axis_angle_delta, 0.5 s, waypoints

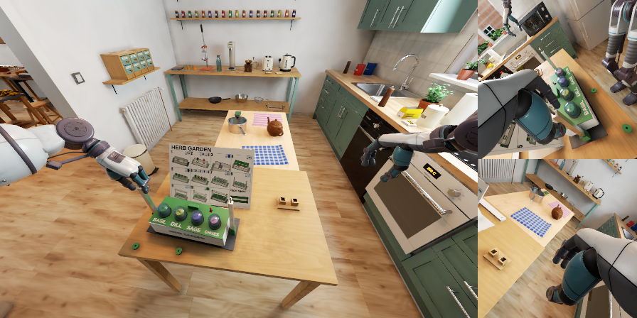R 596 -403 344, 0 0 -100, 98 19 0, 53, tips 21 21 154, 34 94 155, 9 94 155. L 499 438 238, 3 -2 -100, 1 100 -2, 20, tips 19 -31 153, 26 -88 156, 9 -54 91. Base. Camera 159 9 715, 75 9 -65, 12 -99 0

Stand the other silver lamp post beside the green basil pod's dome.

right position: 0.1 0.2 0.1; gripper: 5.3; thumb: 0.0 -0.1 0.0; middle: 0.0 0.0 0.0
left position: 0.2 0.1 0.0; rotation: -0.31 -0.35 -0.88 0.4; gripper: 1.6; thumb: 0.1 -0.1 0.0; index: -0.2 0.4 -0.1; middle: -0.1 -0.1 0.6
base: 0.0 0.0 0.0
